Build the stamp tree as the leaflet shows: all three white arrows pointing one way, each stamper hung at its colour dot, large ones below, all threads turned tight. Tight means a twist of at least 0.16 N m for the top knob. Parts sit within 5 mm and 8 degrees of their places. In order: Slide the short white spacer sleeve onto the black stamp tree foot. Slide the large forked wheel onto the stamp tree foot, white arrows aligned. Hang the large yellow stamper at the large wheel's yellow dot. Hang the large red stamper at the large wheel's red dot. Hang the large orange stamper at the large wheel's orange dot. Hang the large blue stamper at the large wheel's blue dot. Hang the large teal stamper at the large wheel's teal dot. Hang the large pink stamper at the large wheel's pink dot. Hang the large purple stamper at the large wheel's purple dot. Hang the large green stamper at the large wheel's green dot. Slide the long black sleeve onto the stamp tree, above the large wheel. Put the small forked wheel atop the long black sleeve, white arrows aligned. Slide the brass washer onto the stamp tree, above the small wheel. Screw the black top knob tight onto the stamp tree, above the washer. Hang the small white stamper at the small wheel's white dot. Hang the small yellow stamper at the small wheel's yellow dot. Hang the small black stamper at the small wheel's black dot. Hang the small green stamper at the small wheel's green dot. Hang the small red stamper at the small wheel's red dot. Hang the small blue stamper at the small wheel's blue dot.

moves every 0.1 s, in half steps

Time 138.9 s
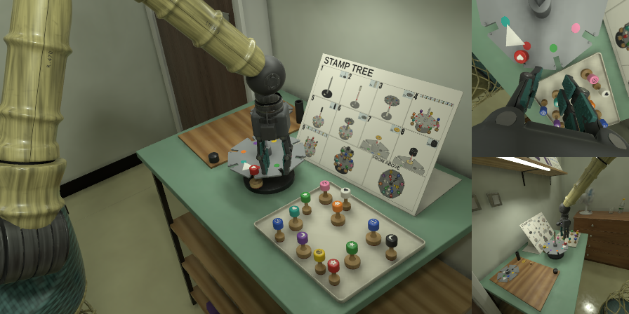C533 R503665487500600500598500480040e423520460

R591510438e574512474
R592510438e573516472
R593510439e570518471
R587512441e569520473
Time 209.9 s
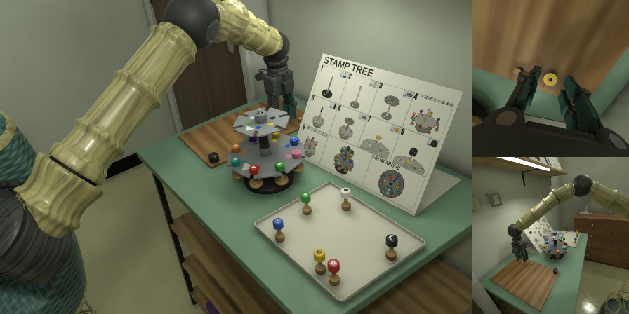C533 R509685585501600500580500560044e467572487

hold
hold
R500508500
R500516500
R500520500
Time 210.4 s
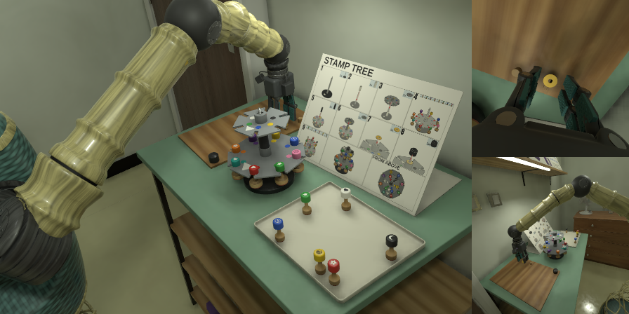C533 R509687585501600500580500560044e468573487

R500520500
R500514500
R500508500
hold
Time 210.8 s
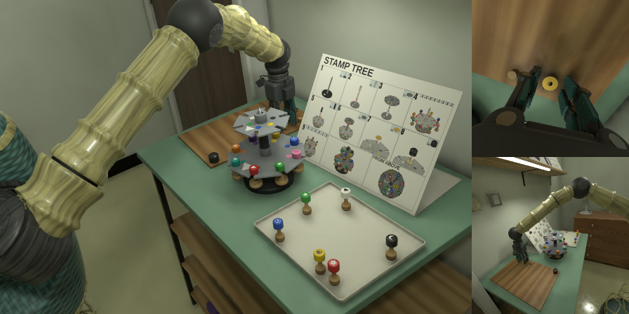C533 R509690585501600500580500560044e468574488

hold
R500500500500500500460
R500500500500500500460
R500500500500500500460
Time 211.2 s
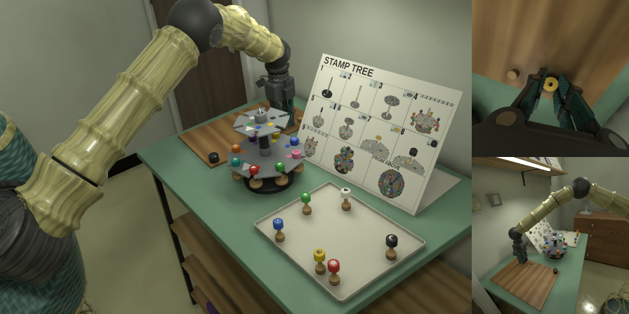C533 R509690585501600500580500560023e468574488

R498500501500500500476
hold
hold
R499498498
hold
